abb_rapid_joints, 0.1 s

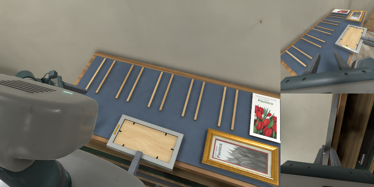R joints -20 6 -49 96 -110 -53 14, 402 -8 21, 100 -3 0, 0 0 -100, 23. L joints 7 63 -23 120 -105 46 -22, 529 286 143, 46 -59 -67, -79 -61 0, 60. Torso joints 773. Base. Camera -16 -173 1004, 59 22 -78, 34 -94 -1
T_ROB_R: MoveAbsJ [-20.0,5.6,-49.2,96.0,-110.2,-53.2,13.8], vmax, fine, tool0;
T_ROB_R: g_MoveTo 22.5;
T_ROB_L: MoveAbsJ [6.7,62.9,-22.8,120.1,-104.8,45.6,-21.9], vmax, fine, tool0;
T_ROB_L: g_MoveTo 59.8;
Set_torso [773.0];
Set_base [0.0,0.0,0.0];

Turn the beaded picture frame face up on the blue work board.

T_ROB_R: MoveAbsJ [-20.4,5.4,-49.0,97.0,-109.9,-52.8,12.7], vmax, fine, tool0;
T_ROB_R: g_MoveTo 0.0;
